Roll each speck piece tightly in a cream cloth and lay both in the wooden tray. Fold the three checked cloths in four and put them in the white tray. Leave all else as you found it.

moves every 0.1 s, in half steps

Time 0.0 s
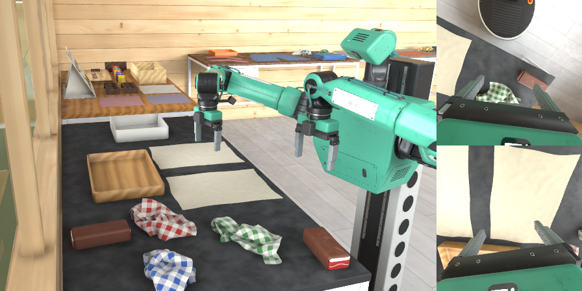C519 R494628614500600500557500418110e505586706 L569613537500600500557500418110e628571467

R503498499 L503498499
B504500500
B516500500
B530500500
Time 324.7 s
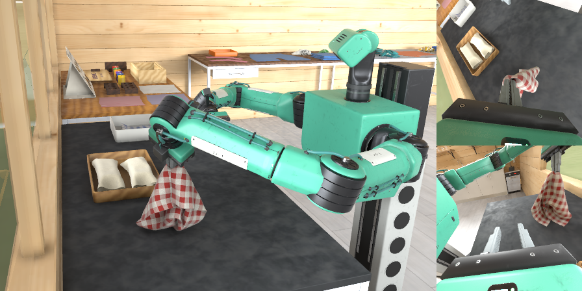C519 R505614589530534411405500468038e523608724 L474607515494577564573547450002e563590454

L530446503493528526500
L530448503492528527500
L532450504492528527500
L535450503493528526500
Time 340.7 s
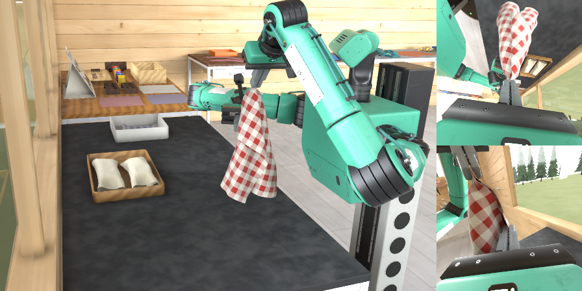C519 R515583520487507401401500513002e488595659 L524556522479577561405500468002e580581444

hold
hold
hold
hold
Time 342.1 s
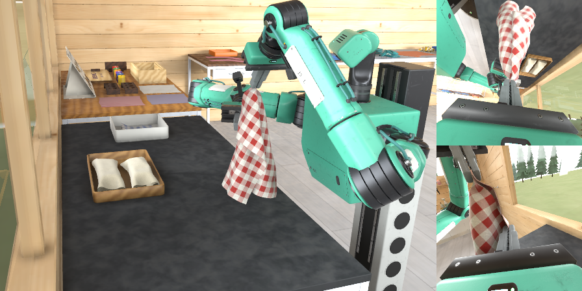C519 R515582524488512401401503513002e489591663 L524557521479576562405500468002e581582443

R501482556521498479500e534408567 L505508498506500501500
R500480557525498475500e541408566 L506512497506500501500
R499476555526498473500e542416560 L505514496508500502500
R501474548525498472500e538434546 L502514497509500505500
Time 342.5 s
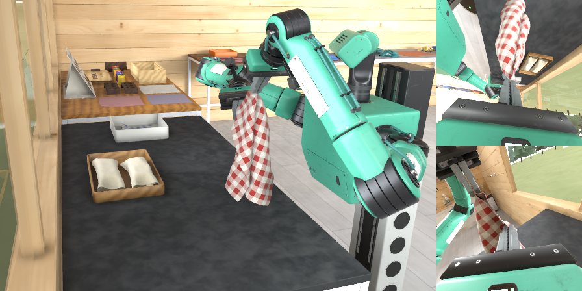C519 R515578535493529405402517513002e497573677 L524559521478572565405500468002e584586441

R503476540522498473500 L502512497507502504500
R503478531521498475500 L503512499505502503500
R502482522515498481500 L503508499504500500500
R503488515509500489500 L503504499502500501534
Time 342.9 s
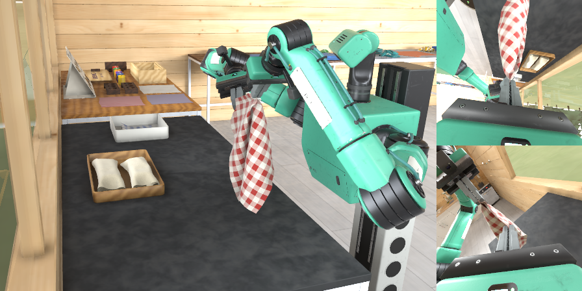C519 R515573541500542409406532515002e500567681 L524562520477569569405500468002e586590439

R502496508503500495500 L503498499500500500500
R502496505501500498500
R503498502501500498500 L502498501500500500500
L502500501
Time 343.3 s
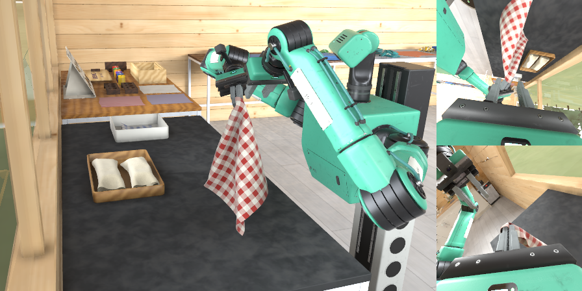C519 R515573542501544410407534515002e500567682 L524562520477568569405500468036e586590439

hold
hold
hold
hold
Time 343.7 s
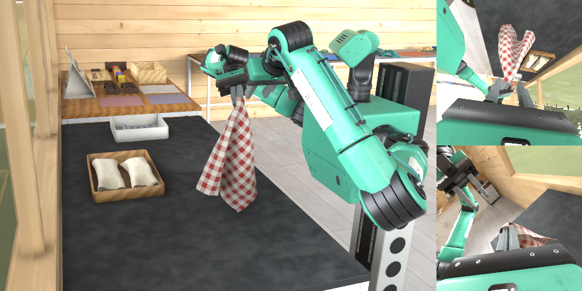C519 R515573542501544410407534515002e500567681 L525562520477568569405500468036e586591439

hold
L501500503
hold
hold
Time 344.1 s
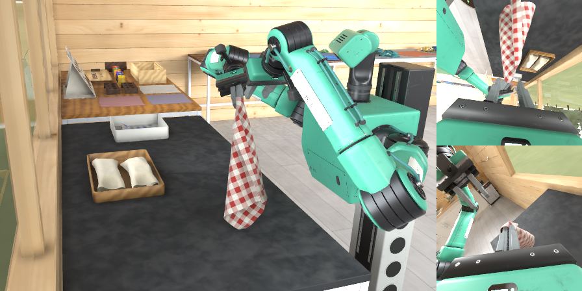C519 R515573542501544410407534515002e500567681 L524562520477568569405500468036e586591439

hold
R500496504502502497500 L503498499
R500492509505502491500 L505500496502500501500
R497486514511504485500 L507504488503500502500
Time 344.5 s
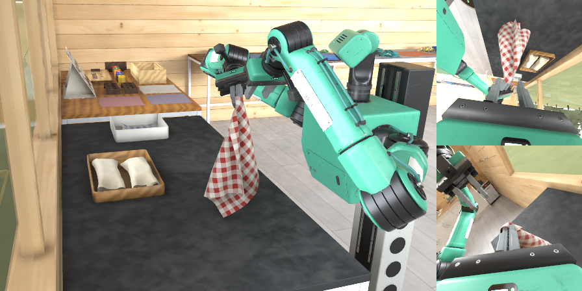C519 R515572543502545411408536517002e500567682 L525563519477568569405500468036e586591439

R496484519514508478500 L510510483503500502500
R497478521516510475500 L511512476506500501500
R498476524518512471500 L513514477506500501500e531520485
R497476526521512470500 L512516479505500503500
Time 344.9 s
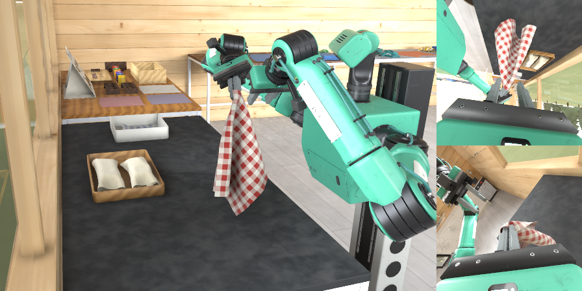C519 R514568547505555416417549527002e502564682 L526565515476565572405500468036e592595436

R497478526519514470500 L511516481505500503500
R495478525518516471500 L507518483508500502500
R495482525518516471500e510478499 L507520488508500502500
R496484523517518470500 L506522494508500502500
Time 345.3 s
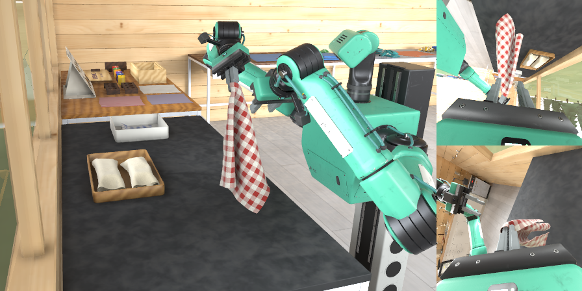C519 R513564552509564424433560542002e503560681 L528570511475561575405500468036e598600434

R497484521515520469500 L505522498508500502500
R497486521514520471500 L503526502505500503500
R496486520516520472500 L502530505507500504500
R496488519516520472500 L501532507508500502500
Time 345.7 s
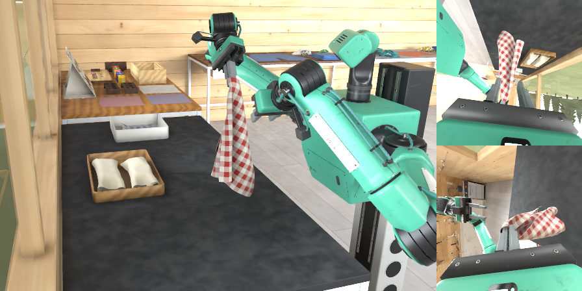C519 R512562556513570429454567557002e505557682 L528575511473556578405500468036e603605432

R497488517513522473500 L502534505508500502500
R499488518513524473500 L501534507508500502500
R498488520515524474500 L502536508510500503500
R499490518515522474500 L501538510510500503500
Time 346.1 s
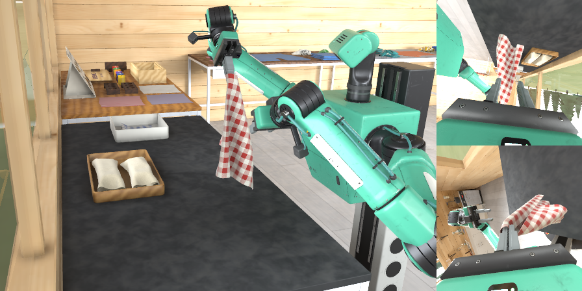C519 R511559559516573434478568570002e507554682 L528583512472551582405500468036e608611431

R497490517513524473500 L501540510508500502500e524520497
R497490517512524475500 L501538510508500502500e527518497
R497490517512524475500 L500536512507500504500
R500492516512526475500 L500536512507500504500
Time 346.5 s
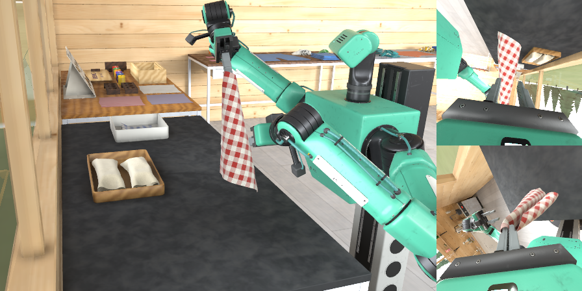C519 R510558562520576438503563578002e509552682 L528591514471545584405500468036e614615431

R498494515512526475500 L499536511508500502500
R498494515512526475500e511488504 L500534512506500501500
R499494513510524474500e510488503 L500530512505500503500
R499494513510526474500 L499528513505500503500
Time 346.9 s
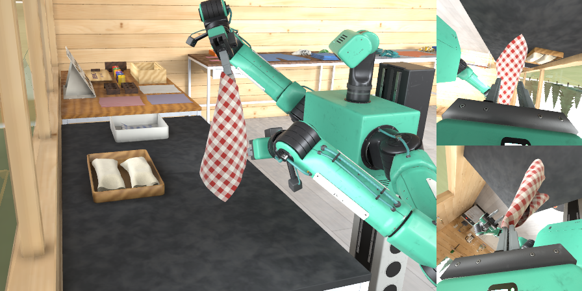C519 R510557565523577440528554580002e511549683 L528599516471540587405500468036e617619431

R499494513510526474500 L497528517506500501500
R499494513510526474500 L497528521504500500500
R499494513510526474500 L497526521503500502500
R499496513512526475500 L496526523503500502500
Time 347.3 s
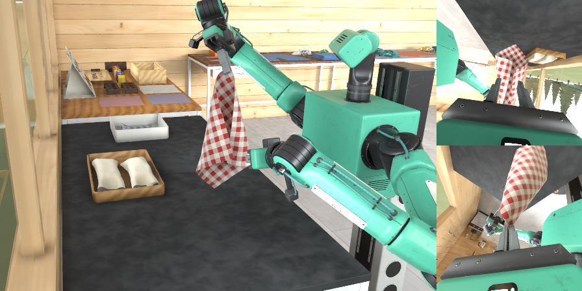C519 R509556567527576441552540575002e513548685 L527605519470537588405500468036e618623431

R500496512512524475500 L497526526503500502500
R501496510512524475500 L493524528503500502500
R500496509512526475500 L492522530503500502500
R499494511512526475500 L493522533504500500500e486514504
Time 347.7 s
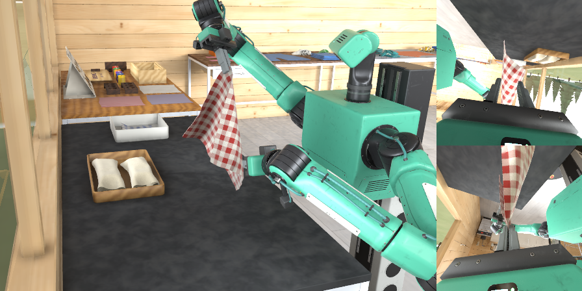C519 R509555569530576443571522567002e514546685 L525610525470534589405500468036e616626432

R500496512510526474500 L494522531504500500500
R501496510510524478500 L495520529503500502500
R502498508509520480500 L495516529
R502498505506514485500 L496512523
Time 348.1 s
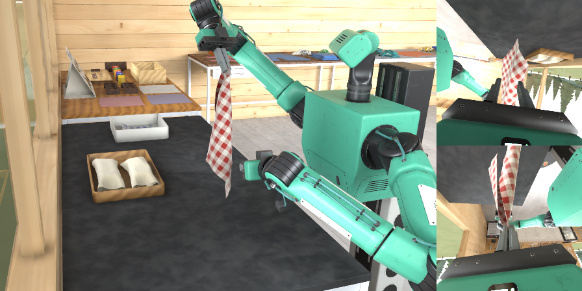C519 R509555571533575443583505555002e516545686 L524615531470531590405500468036e613629433

R500498504503510490500 L498506512
R501498503503506495500
L501498503502500501500
hold
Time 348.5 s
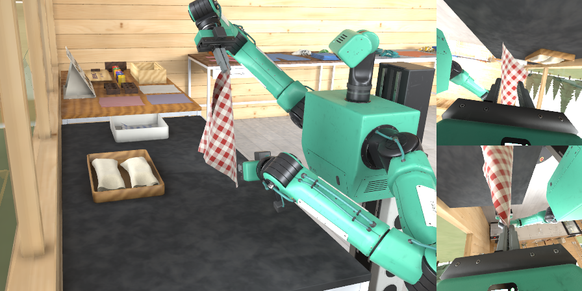C519 R508555571534574443586500551002e516545686 L523616533470531590405500468036e612630434

hold
hold
hold
hold
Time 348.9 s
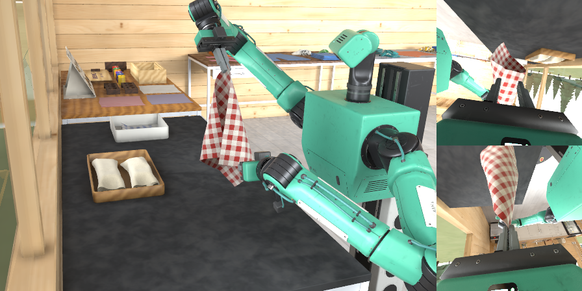C519 R508555571534574443586500551002e516545686 L523616533470531590405500468036e612630434

hold
hold
hold
hold
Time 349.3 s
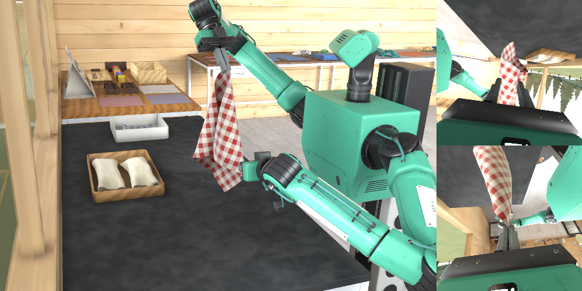C519 R508555571534574443586500551002e516545686 L523616533470531590405500468036e612630434

hold
hold
hold
hold
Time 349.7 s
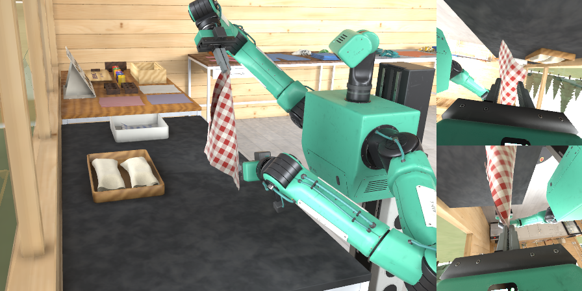C519 R508555571534574443586500551002e516545686 L523616533470531590405500468036e612630434

hold
hold
hold
hold
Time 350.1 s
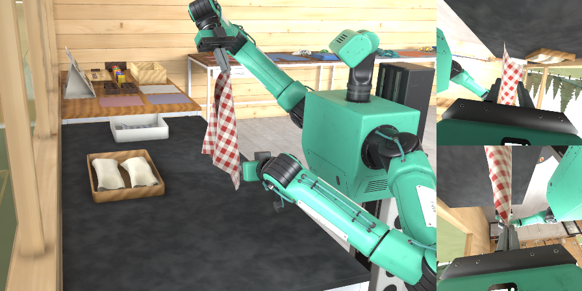C519 R508555571534574443586500551002e516545686 L523616533470531590405500468036e612630434

hold
hold
hold
hold
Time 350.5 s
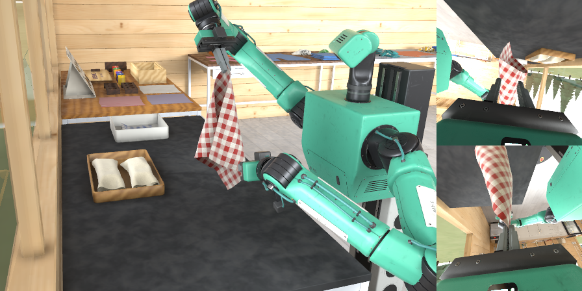C519 R508555571534574443586500551002e516545686 L523616533470531590405500468036e612630434

hold
hold
hold
hold
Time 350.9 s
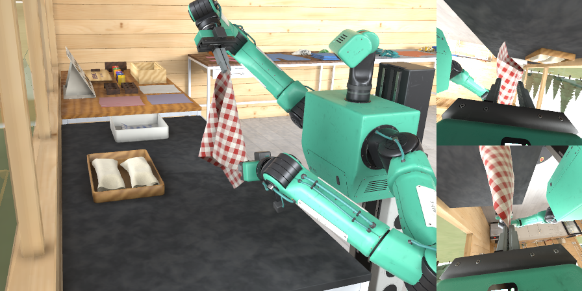C519 R508555571534574443586500551002e516545686 L523616533470531590405500468036e612630434

hold
hold
hold
hold
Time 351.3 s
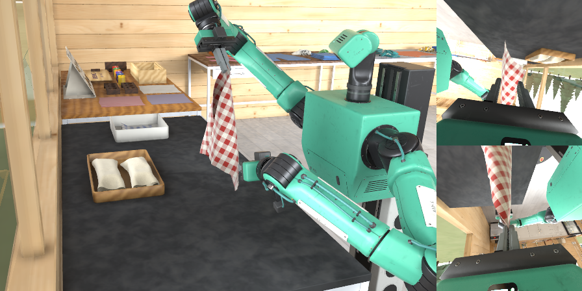C519 R508555571534574443586500551002e516545686 L523616533470531590405500468036e612630434

hold
hold
hold
hold
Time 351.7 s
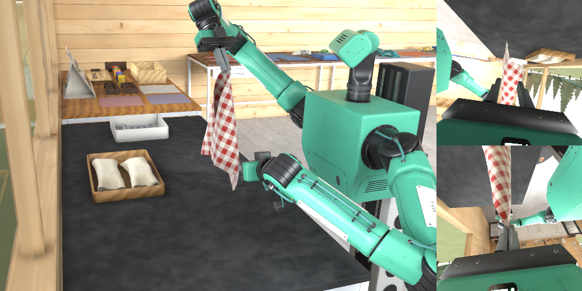C519 R508555571534574443586500551002e516545686 L523616533470531590405500468036e612630434

hold
hold
hold
hold
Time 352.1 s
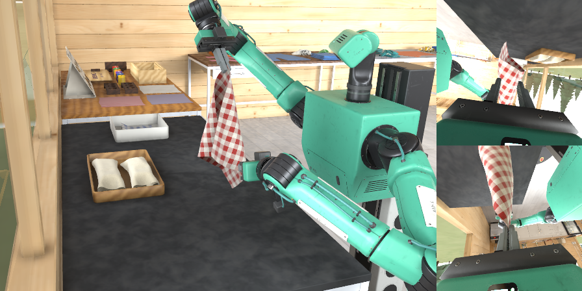C519 R508555571534574443586500551002e516545686 L523616533470531590405500468036e612630434

hold
hold
hold
hold
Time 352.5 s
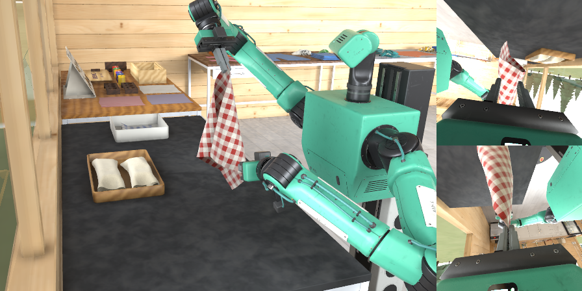C519 R508555571534574443586500551002e516545686 L523616533470531590405500468036e612630434

hold
hold
hold
hold
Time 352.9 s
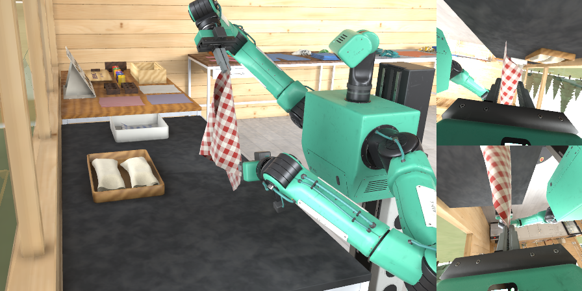C519 R508555571534574443586500551002e516545686 L523616533470531590405500468036e612630434

hold
hold
hold
hold
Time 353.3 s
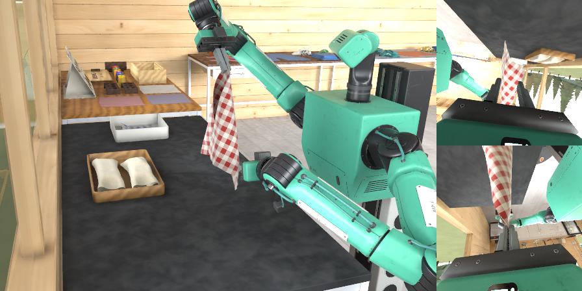C519 R508555571534574443586500551002e516545686 L523616533470531590405500468036e612630434

hold
hold
hold
hold
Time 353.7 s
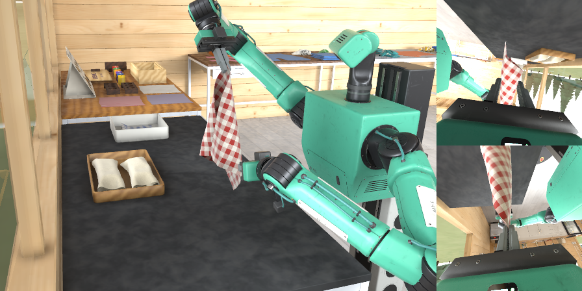C519 R508555571534574443586500551002e516545686 L523616533470531590405500468036e612630434

hold
hold
hold
hold
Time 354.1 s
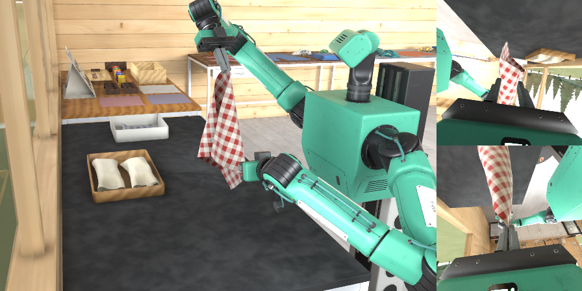C519 R508555571534574443586500551002e516545686 L523616533470531590405500468036e612630434

hold
hold
hold
hold
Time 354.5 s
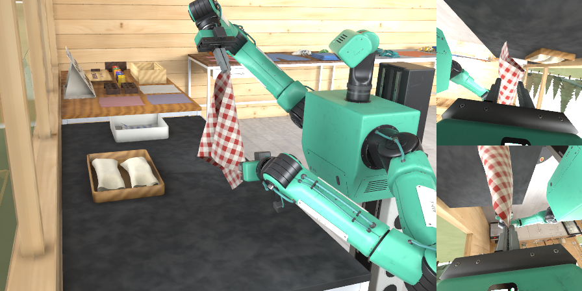C519 R508555571534574443586500551002e516545686 L523616533470531590405500468036e612630434

hold
hold
hold
hold
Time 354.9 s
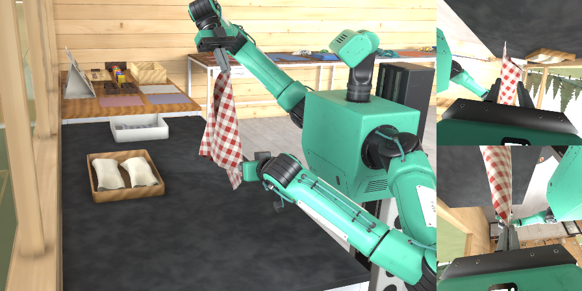C519 R508555571534574443586500551002e516545686 L523616533470531590405500468036e612630434

hold
hold
hold
hold
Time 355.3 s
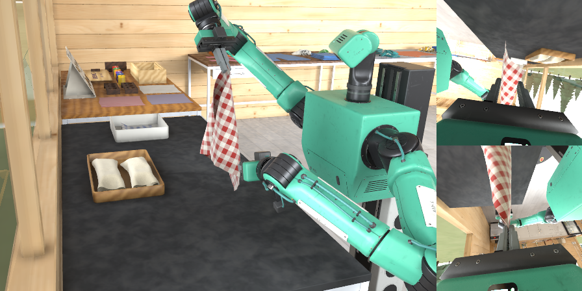C519 R508555571534574443586500551002e516545686 L523616533470531590405500468036e612630434

hold
hold
hold
hold
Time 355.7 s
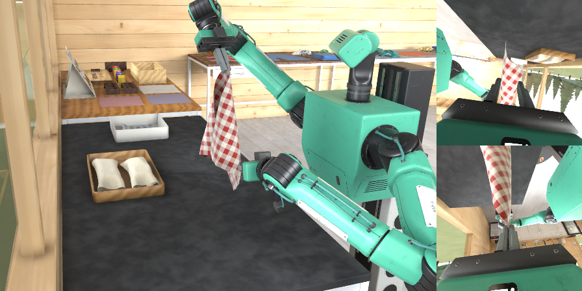C519 R508555571534574443586500551002e516545686 L523616533470531590405500468036e612630434

hold
hold
hold
hold
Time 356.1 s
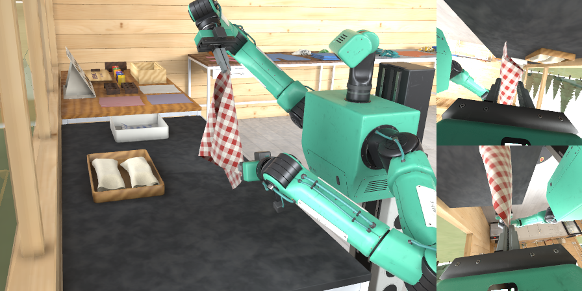C519 R508555571534574443586500551002e516545686 L523616533470531590405500468036e612630434

hold
hold
hold
hold
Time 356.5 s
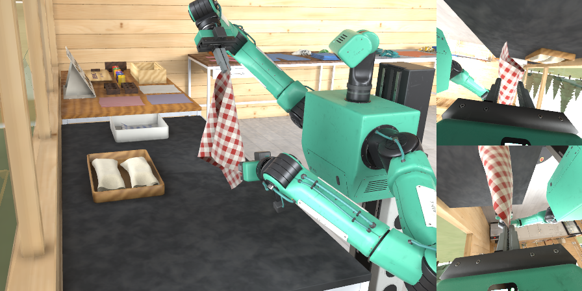C519 R508555571534574443586500551002e516545686 L523616533470531590405500468036e612630434

hold
hold
hold
hold
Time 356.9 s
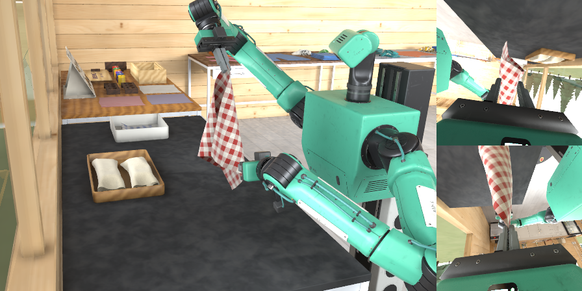C519 R508555571534574443586500551002e516545686 L523616533470531590405500468036e612630434

hold
hold
hold
hold
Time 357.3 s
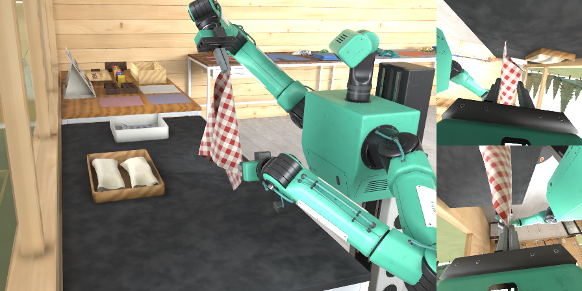C519 R508555571534574443586500551002e516545686 L523616533470531590405500468036e612630434

R503498502500498500500 L503500502
R503498502501496503500
R502498501503490504500
R502498501506486506500 L503498504
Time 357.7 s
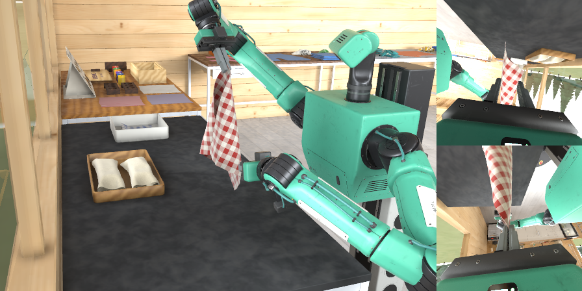C519 R508555571536576445583501555002e515545685 L523616533470531590405500468036e612630434

R502500501507480508500
R502500501508476511500 L504498505
R502498501508470511500
R503498502510468510500 L504500505
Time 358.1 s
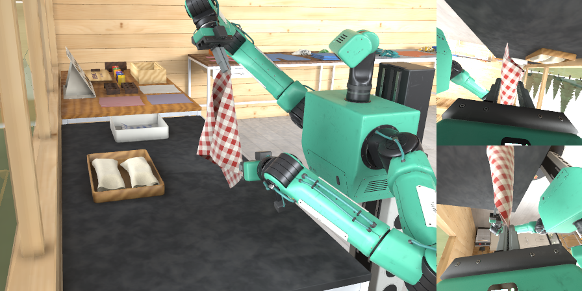C519 R508555571539581457572503570002e513544679 L524616533470531590405500468036e612630434

R503498502508466511500e492490457 L504500505
R502498501507464513500 L503500506502500501500
R503498502507464513500 L505498507
R503498502507464513500
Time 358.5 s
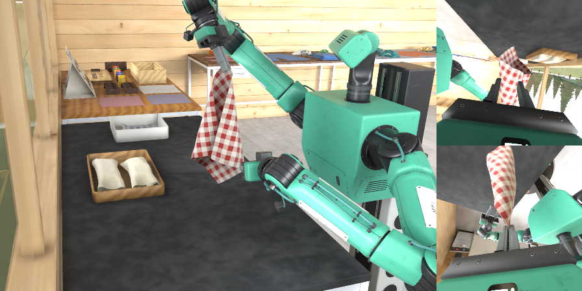C519 R509555571541587471552504586002e512542670 L524616534469530590405500468036e612631434

R501500503505466512500 L504500505
R501500503503464511500 L503500506
R501498503503464511500 L503500506502500501500
R503498502504464514500 L503498506
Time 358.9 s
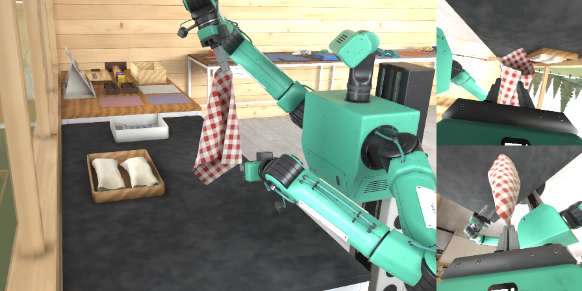C519 R508555571539591484528505596002e510542663 L525616535469529591405500468036e612631434

R503498502504464514500 L505500507
R503498504503464511500 L505500507
R501498503501464510500 L502500508
R501498503503464511500e501494473 L502500508
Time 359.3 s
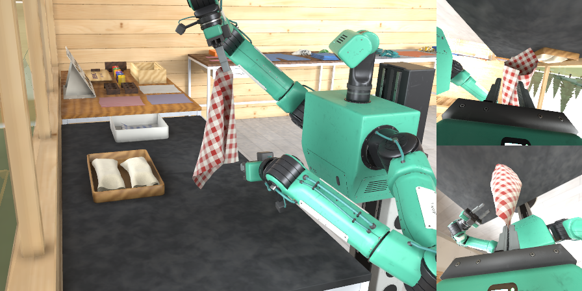C519 R508555571534594495502505600002e510541657 L525616536469529591405500468036e612631434

R501498503502464513500e511484476 L502500508502500501500
R503498502502464513500e518476480 L503500506
R503498502503468511500e520476484 L503500506
R503498504501472510500e521474487 L503500506
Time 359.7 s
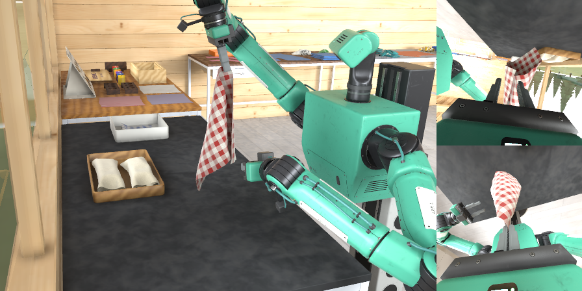C519 R509554571526596504477502597002e513536653 L526617537469528591405499468036e612632434

R501500503501476507500e518480492 L502500505
R501500503501480507500 L502498505
R501500503502488505500e511488492
R503498504501492503500
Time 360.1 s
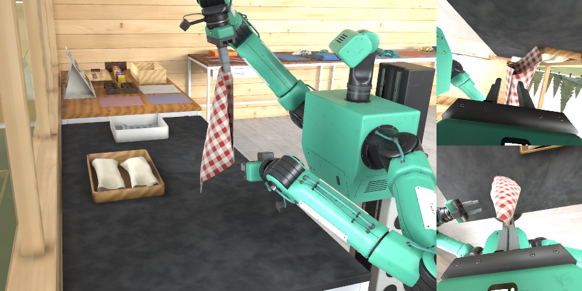C519 R508555571521597508466500594002e516533652 L525617538469528591405499468036e612632434

Re508492498
hold
hold
hold
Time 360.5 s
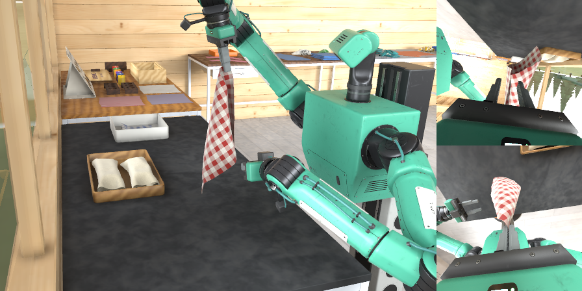C519 R509555571521597508465500594002e518532652 L526617538469528591405499468036e612632434

hold
hold
R500498504
hold
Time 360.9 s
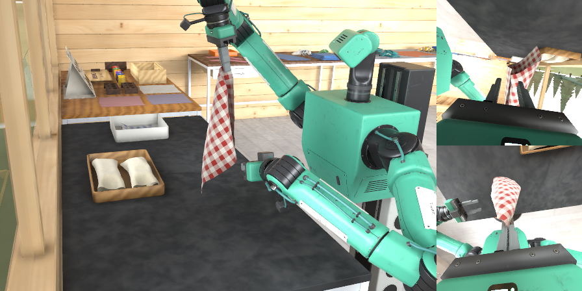C519 R508555571521597508465500594002e518532652 L526617538469528591405499468036e612632434

hold
hold
hold
hold
